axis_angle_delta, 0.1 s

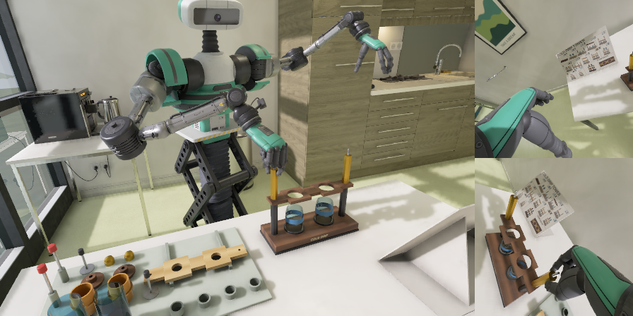R 474 -114 988, 2 0 -100, 97 26 2, 7, tips 16 32 125, 17 63 126, 6 45 70, -10 42 62, -21 41 56. L 410 489 1205, 0 0 -100, -100 1 0, 96, tips 15 12 123, 21 -106 124, 4 -106 125, -13 -107 122, -28 -104 102. Base. Camera 952 -597 1309, -74 55 -38, 62 79 -5

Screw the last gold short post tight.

right position: 0.0 0.0 0.0; rotation: 0.96 -0.25 -0.14 0.1; gripper: 0.0; thumb: 0.1 -0.1 0.0; index: -0.2 0.2 0.0; middle: 0.0 0.0 -0.1; ring: 0.0 0.0 -0.1; little: 0.0 0.0 -0.1
left position: 0.0 0.0 0.0
base: 0.0 0.0 0.0
